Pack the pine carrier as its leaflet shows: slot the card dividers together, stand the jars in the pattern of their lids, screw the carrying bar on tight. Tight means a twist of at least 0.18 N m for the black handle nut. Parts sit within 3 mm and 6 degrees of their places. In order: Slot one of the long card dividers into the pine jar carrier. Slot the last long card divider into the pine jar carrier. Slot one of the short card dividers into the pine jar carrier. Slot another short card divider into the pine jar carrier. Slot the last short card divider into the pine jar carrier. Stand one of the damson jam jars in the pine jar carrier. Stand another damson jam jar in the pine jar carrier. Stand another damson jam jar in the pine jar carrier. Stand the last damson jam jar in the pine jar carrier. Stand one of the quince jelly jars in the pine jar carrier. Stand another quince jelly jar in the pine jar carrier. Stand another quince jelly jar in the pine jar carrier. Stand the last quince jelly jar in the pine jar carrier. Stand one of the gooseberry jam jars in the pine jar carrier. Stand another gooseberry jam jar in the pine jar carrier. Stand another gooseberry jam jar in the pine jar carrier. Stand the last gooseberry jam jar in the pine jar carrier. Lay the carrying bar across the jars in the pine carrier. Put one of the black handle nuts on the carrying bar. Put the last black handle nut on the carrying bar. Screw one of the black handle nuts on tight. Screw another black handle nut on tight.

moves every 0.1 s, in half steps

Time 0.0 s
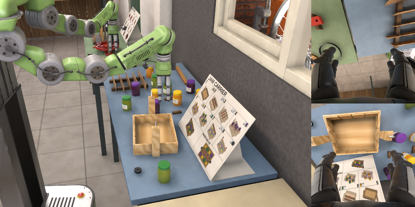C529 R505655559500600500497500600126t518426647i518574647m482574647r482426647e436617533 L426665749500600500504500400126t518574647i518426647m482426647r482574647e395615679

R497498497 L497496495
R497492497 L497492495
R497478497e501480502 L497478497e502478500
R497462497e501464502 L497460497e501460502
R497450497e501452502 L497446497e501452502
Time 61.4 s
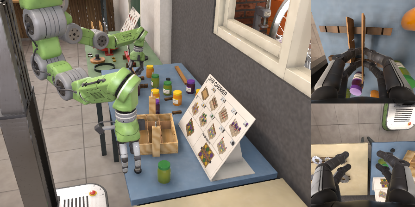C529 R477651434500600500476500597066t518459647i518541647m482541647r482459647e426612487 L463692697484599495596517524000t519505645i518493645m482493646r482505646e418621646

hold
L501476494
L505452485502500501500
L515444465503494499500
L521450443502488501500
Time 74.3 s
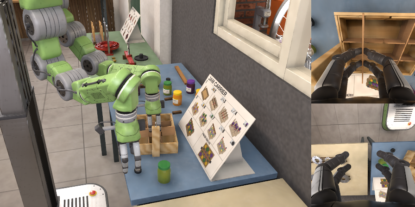C529 R477651434500600500476500597066t518459647i518541647m482541647r482459647e426612487 L496689533506600497494503600000t518505646i518493645m482493646r482506646e427627577

L496506503
hold
hold
hold
L497512501
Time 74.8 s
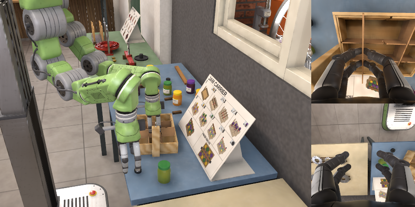C529 R477651434500600500476500597066t518459647i518541647m482541647r482459647e426612487 L496690533506600497494504600000t518505646i518493645m482493646r482506646e427627577

L497528501
L497536501
L499536502
L497530501
L496522503
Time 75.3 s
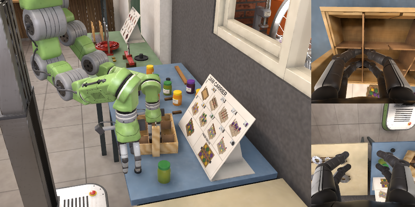C529 R477651434500600500476500597066t518459647i518541647m482541647r482459647e426612487 L496699533506600497494503600000t518505646i518493645m482493646r482506646e427627577

L496512503
hold
hold
hold
L496488503
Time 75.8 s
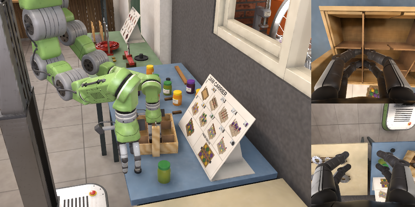C529 R477651434500600500476500597066t518459647i518541647m482541647r482459647e426612487 L496699533505600497494504600000t518505645i518493645m482493646r482506646e428626576

L496468503
L497452501
L496448500
L497450501
L496456503
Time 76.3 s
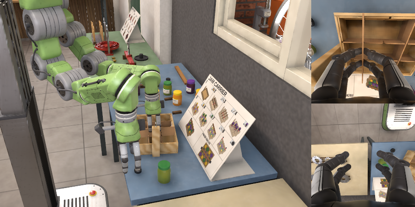C529 R477651434500600500476500597066t518459647i518541647m482541647r482459647e426612487 L496688533506600497494504600000t518505646i518493645m482493646r482506646e427627577

L499472502
hold
hold
hold
L497502501502500501500
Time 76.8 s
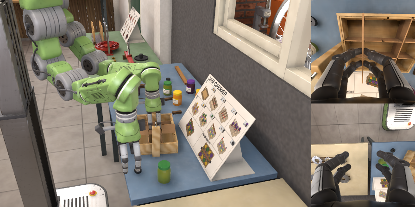C529 R477651434500600500476500597066t518459647i518541647m482541647r482459647e426612487 L496686533506600497494503600000t518505646i518493645m482493646r482506646e427627577

L497506501
L497508501502500501500
L497508501t500475485i500535476
L497506501
hold
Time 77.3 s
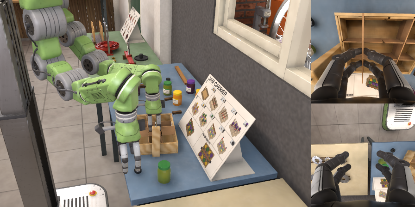C529 R477651434500600500476500597066t518459647i518541647m482541647r482459647e426612487 L496688533505600498494502600000t518505646i518493645m482493646r482506646e428626576

L498500504
L496500503
L497504501
L497508501
hold
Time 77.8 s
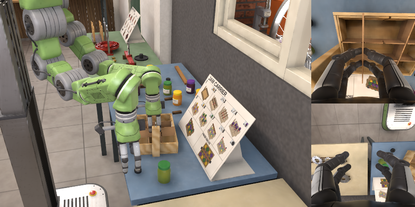C529 R477651434500600500476500597066t518459647i518541647m482541647r482459647e426612487 L496689533505600498494502600000t518505646i518493645m482493646r482506646e428626576

hold
hold
L497512501
L497528501
L497536501
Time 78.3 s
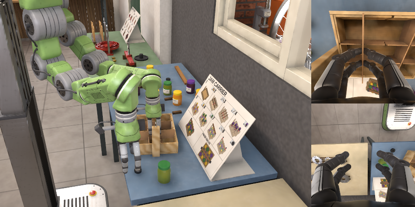C529 R477651434500600500476500597066t518459647i518541647m482541647r482459647e426612487 L496693533505600498494502600000t518505646i518493645m482493646r482506646e428626576

L499536502
L496530503
L496522503
L497510501498500499500
hold
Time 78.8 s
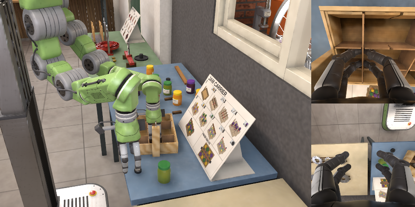C529 R477651434500600500476500597066t518459647i518541647m482541647r482459647e426612487 L496699533504600498494502600000t518505646i518493645m482493646r482506646e428626576

hold
hold
L496508503
L496510503
L496510503
hold
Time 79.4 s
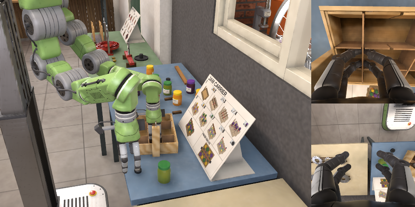C529 R477651434500600500476500597066t518459647i518541647m482541647r482459647e426612487 L496699533505600498494503600000t518505646i518493645m482493646r482506646e429625576

hold
L496490503
L496470503
L497452501
L497446501
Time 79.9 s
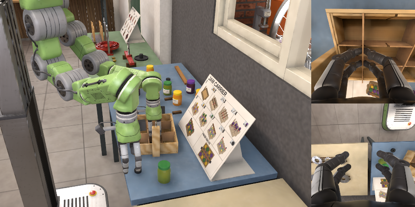C529 R478651434500600500476500597066t518459647i518541647m482541647r482459647e426612487 L496694533505600498494503600000t518505646i518493645m482493646r482506646e428626576

L496448503
L497454501
L497474501
Lr500463474
hold
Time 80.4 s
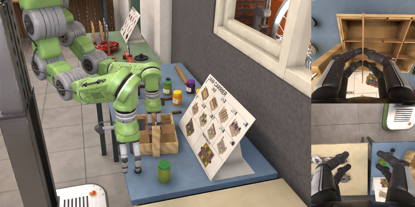C529 R477651434500600500476500597066t518459647i518541647m482541647r482459647e426612487 L496686533505600498494503600000t518505646i518493645m482493646r482506646e427626577

hold
L497500501
L497504501
L497508501
L499510502
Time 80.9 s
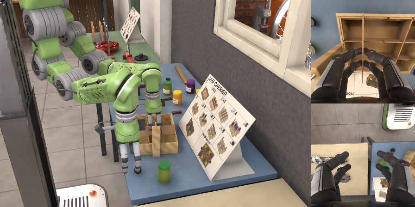C529 R477651434500600500476500597066t518459647i518541647m482541647r482459647e426612487 L496687533505600498494502600000t518505646i518493645m482493646r482506646e428626576

hold
L496502503
L496502503
L496504503
L496508503
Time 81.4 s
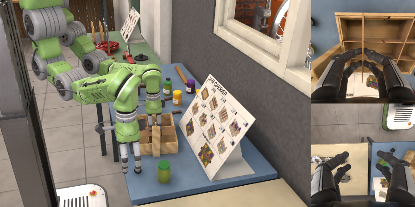C529 R477651434500600500476500597066t518459647i518541647m482541647r482459647e426612487 L496688533504600498494503600000t518505646i518493645m482493646r482506646e428626576

L496510503
L495512502
hold
Lt500475484i499534477
hold
L496510503
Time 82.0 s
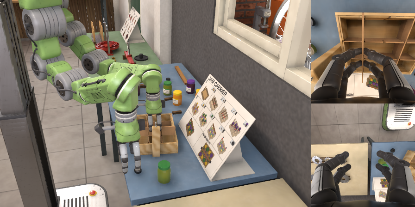C529 R477651434500600500476500597066t518459647i518541647m482541647r482459647e426612487 L496688533505600497494503600000t519505645i518493645m482493646r482506646e428626576

L496502503
L496496503
L496494503
hold
hold
